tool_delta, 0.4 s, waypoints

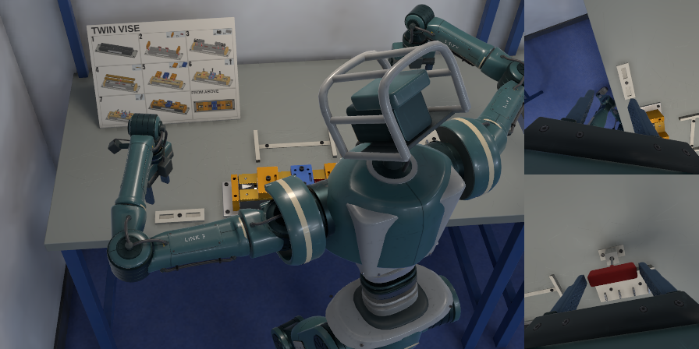R 407 1260 1457, 1 100 0, 100 -1 7, 93. L -260 1233 1034, 0 100 1, 42 -1 91, 61. Base. Camera 1409, 0 75 66, 100 1 0

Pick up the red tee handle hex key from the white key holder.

R500501528 L500500500 B500500500
